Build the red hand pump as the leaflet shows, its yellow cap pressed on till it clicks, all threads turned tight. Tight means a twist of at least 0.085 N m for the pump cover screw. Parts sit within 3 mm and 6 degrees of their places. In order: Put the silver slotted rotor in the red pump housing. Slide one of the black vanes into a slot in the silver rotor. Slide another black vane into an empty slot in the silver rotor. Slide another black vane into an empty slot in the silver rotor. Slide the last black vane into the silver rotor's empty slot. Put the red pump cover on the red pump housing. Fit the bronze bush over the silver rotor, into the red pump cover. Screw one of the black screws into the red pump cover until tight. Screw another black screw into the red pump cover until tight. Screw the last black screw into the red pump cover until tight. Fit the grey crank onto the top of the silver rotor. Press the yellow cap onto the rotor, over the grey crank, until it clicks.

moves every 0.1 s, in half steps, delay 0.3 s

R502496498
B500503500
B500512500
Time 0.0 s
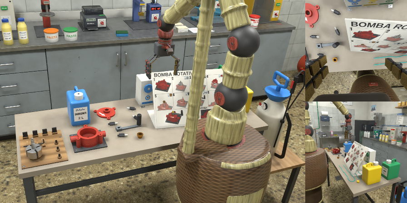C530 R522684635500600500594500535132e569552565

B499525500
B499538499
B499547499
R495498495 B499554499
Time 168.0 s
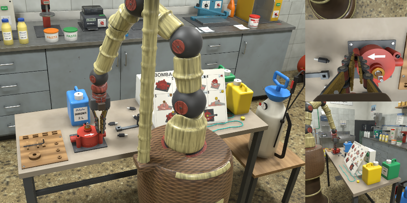C530 R450732583500600500408500462008e494572555

R508498500500596500500
R510498500500624500500
R511498498500624498500
R509498496500626498500
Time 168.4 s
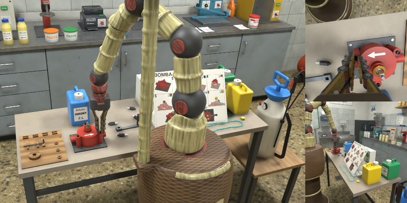C530 R451732584500600500402500481008e494572555

R509498496500626500500
R507498493500626500500
R507498493500626500500
R506498493500626500500
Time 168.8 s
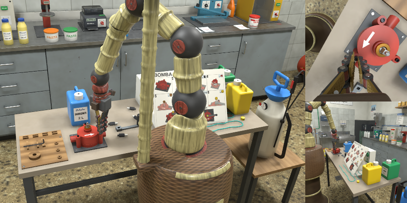C530 R452733583500600500415500553008e495572555

R506498493500626500500
R504498493498626500500
R502498492498626500500
R501498494500626500500
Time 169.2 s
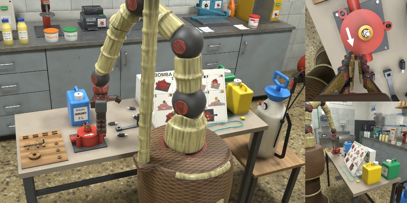C530 R452733582500600501497499600008e495572554

R499498494500626500500
R499498496500626502500
R498498498500626502500
R498498498500626502500
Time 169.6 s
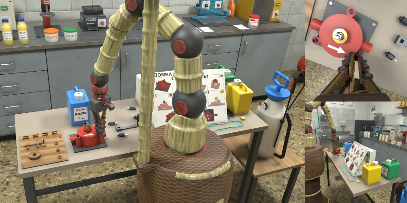C530 R452733581501600500574499567008e495572554

R498498500500626500500
R498498500500626500500
R498498502500626500500
R500498502500626500500
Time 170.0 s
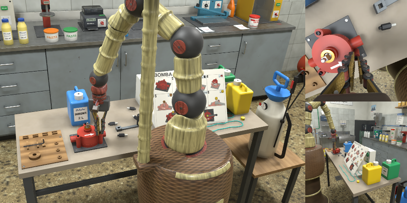C530 R451733581500600500599500487008e494572553

R501498504500626500500
R501498504502626500500
R503498505502620500510
R504496503502578500508
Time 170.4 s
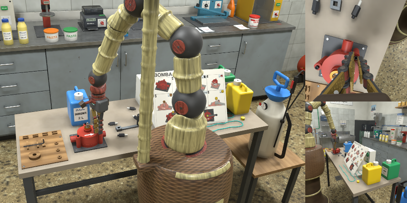C530 R450733581500600500555500416008e494572554

R504496501500534500500
hold
hold
hold
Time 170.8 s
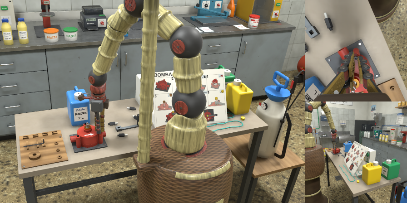C530 R450733582500600500491500400010e494572554

hold
hold
hold
R503496496500450500500
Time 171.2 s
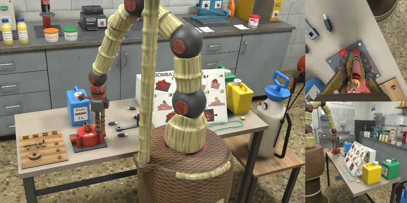C530 R450733582501600500490500401016e494572554

R503496495500402500500
R504496493500376500500
R506496493500374500500
R507498493500372500500
R507498495500372500500
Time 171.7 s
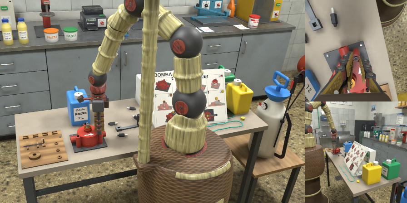C530 R450733582501600500521500402016e494572554

R507496497500374500500
R509496498500374500500
R510496500500374500500
R510498500500372500500
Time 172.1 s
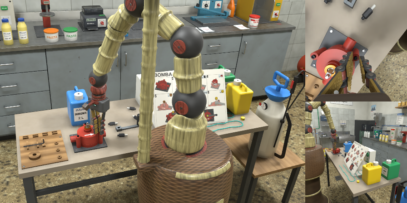C530 R450733581500600500588500453016e494572553

R508496502500372500500
R506496501500372500500
R505496503500374500500
R505496505500374498500
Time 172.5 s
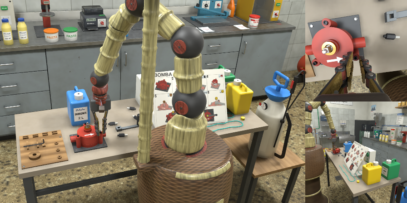C530 R452733581500600500596500527016e495572553

R505498507500374498500
R501496506500372500500
R501496504500372500500
R501496504500372500500
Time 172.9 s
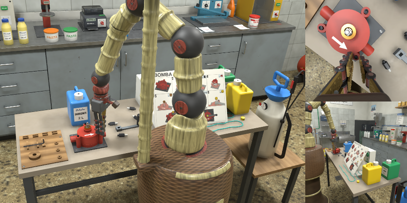C530 R453733582500600500530500595016e495572554

R500498502500374500500
R498498502500374500500
R498496502500374500500
R498496502500372500500
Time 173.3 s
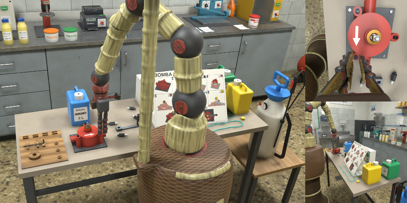C530 R452732583500600500446500584016e495572555

R496496499500372500500
R496498497500380500484
R498498498500422500500
R500498498500468502500
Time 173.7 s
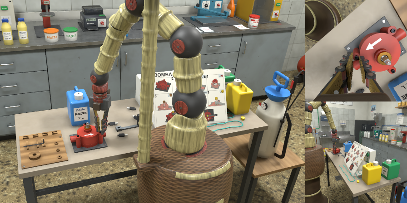C530 R451732584501600500401501513016e494572555

hold
hold
hold
hold
